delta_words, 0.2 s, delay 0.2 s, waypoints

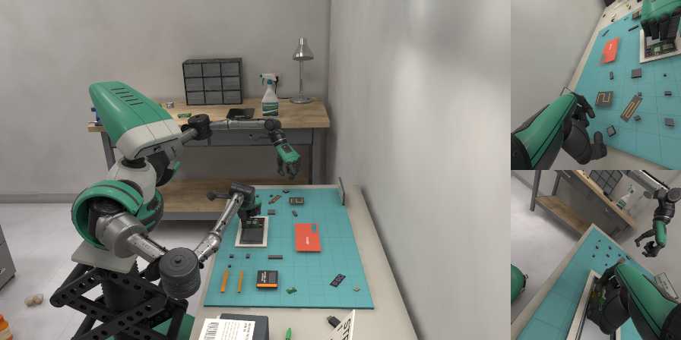R -63 733 1204, 1 100 8, 12 -8 99, 3, tips 18 33 106, 18 58 108, 6 45 63, -10 42 56, -22 41 51. L 96 683 1460, 0 100 0, -57 0 82, 16, tips 17 -25 107, 17 -69 107, 6 -44 74, -10 -40 66, -21 -39 60. Base. Camera 752, -2 40 92, 100 4 0

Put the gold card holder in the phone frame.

R right 3 down 6 away 1 tipaway 0 close 3t500505497i501494496m500500500r500500500l500500500 L right 0 open 1t500500500i500500501m500500500r500500500l500500500 B500499500
